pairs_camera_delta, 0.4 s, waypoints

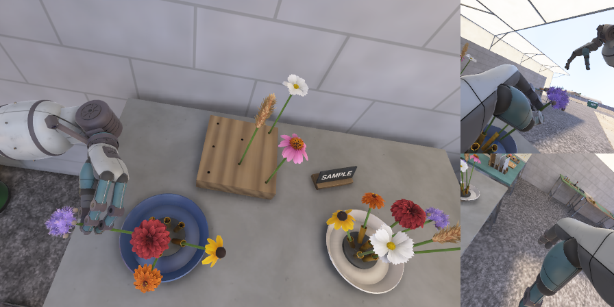R -188 378 91, -14 51 85, 94 34 -5, 119, tips 21 -14 152, 30 130 154, 6 130 155. L -272 136 503, -18 96 -20, -83 -4 56, 1, tips 22 -46 153, 30 -67 154, 6 -67 154. Base. Camera 1567, 14 -51 -85

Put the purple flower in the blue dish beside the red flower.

R: position x=+0 y=+0 z=+0 | L: position x=-4 y=+5 z=+1 rotation rx=+0.2 ry=+1.4 rz=+0.6 grip=-1 thumb thumb_x=+0 thumb_y=-6 thumb_z=-2 index index_x=+0 index_y=+4 index_z=-1 middle middle_x=+0 middle_y=+2 middle_z=-1 | base forward=+0 left=+0 turn_left=+0.0
